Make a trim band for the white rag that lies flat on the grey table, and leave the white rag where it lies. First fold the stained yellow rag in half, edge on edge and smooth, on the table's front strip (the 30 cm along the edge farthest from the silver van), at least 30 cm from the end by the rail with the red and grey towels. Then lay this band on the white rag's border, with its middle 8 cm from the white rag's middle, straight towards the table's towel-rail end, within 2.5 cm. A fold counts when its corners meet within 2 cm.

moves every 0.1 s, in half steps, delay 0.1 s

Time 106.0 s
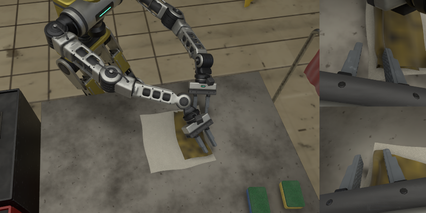C557 R554772374552554434421500439036e457731429 L547772416497568427400500503036e518738521

R519504507497494497500 L517504501500498500500
L511502501
R504500502
hold
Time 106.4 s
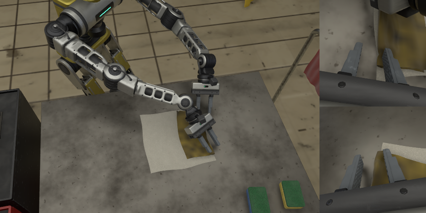C557 R558773375554553435423500436036e460732433 L551773416499568427400500502036e517737520

hold
R499484499501500501500 L497484500
R494466500503500503504 L494468500
R483454502504502504500 L483464505499498499500
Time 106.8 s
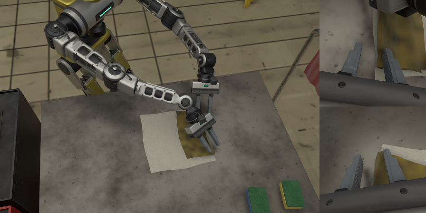C557 R557769375554554435423500436040e459730431 L550769416498568427400500502036e518736520

R471456504507504505507 L467470511499496499504
R463462506507506505500 L448480517497494500500
R454472509507510505508 L436486522496492501504
R451480511505510503500 L430492527496492501500
